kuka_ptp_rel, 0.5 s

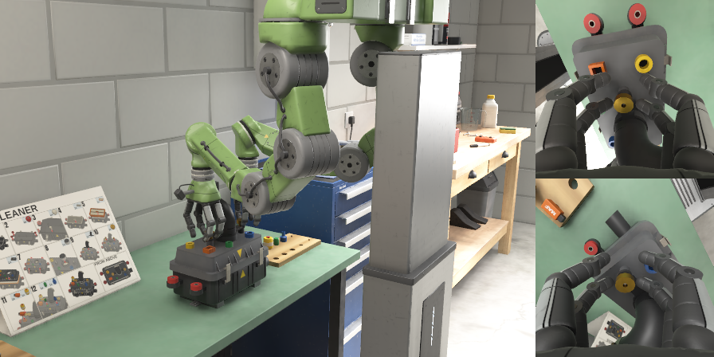R joints -15 -30 67 71 127 139 1, 418 -107 966, 0 1 -100, -78 63 1, 33, tips 18 -25 146, 18 25 147, -18 23 146, -18 -23 147. L joints -20 -18 56 73 123 144 -48, 434 64 966, -1 0 -100, 98 -19 -1, 34, tips 18 25 147, 18 -25 146, -18 -23 146, -18 23 147. Torso joints 828. Base. Camera -584 1255 1480, 55 -80 -23, -82 -57 1

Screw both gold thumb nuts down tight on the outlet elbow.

R: PTP_REL {A1 0.59, A2 -0.10, A3 3.66, A4 -5.25, A5 2.14, A6 -3.13, A7 -24.52}
R: GRIP(30.5)
R: SET_thumb({thumb_x 1.0, thumb_y 1.2, thumb_z 0.0})
R: SET_index({index_x 0.0, index_y -1.1, index_z -0.1})
L: PTP_REL {A1 -0.33, A2 0.33, A3 -4.20, A4 5.63, A5 -2.46, A6 3.14, A7 22.34}
L: GRIP(31.0)
L: SET_thumb({thumb_x 0.2, thumb_y -1.1, thumb_z -0.1})
L: SET_index({index_x 0.0, index_y 1.3, index_z 0.0})
L: SET_middle({middle_x 0.0, middle_y 1.0, middle_z 0.3})
